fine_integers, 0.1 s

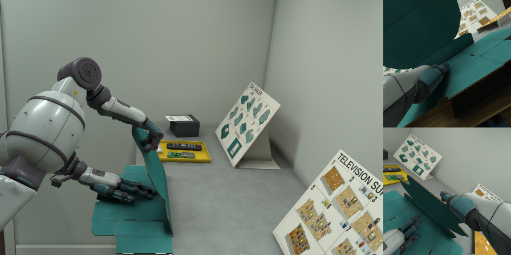R 592 -81 1021, 8 1 -100, 100 3 8, 0, tips 83 118 99, 34 100 129, 6 105 138. L 571 29 768, 32 -5 -95, -94 14 -32, 36, tips 72 -128 92, 37 -177 119, 6 -191 125. Base. Camera 461 -1100 1439, 27 91 -31, 96 -26 8
59163,-8117,102107,21550,22111,970,0,8316,11797,9860,3371,10008,12943,639,10493,13778,57096,2896,76751,-19009,21962,-3617,3560,7217,-12796,9156,3742,-17730,11939,613,-19062,12454,0,0,0

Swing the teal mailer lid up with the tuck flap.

57620,-7736,97001,22019,22586,-76,0,8335,11768,9884,3381,9986,12947,636,10481,13773,56896,3013,75835,-19331,22253,-3051,2077,7280,-12808,9158,3711,-17265,12462,579,-17723,13787,6,14,1
